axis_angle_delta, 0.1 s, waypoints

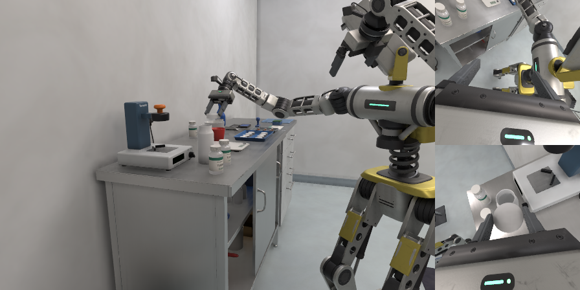R 502 -527 1113, 60 39 -69, 54 -84 0, 61. L 311 56 1289, -27 -70 -66, -96 15 23, 110. Camera 1023 721 1257, -39 -90 -21, -92 40 -2

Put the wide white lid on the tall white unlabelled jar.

right position: 0.3 0.2 -0.1; gripper: 4.8
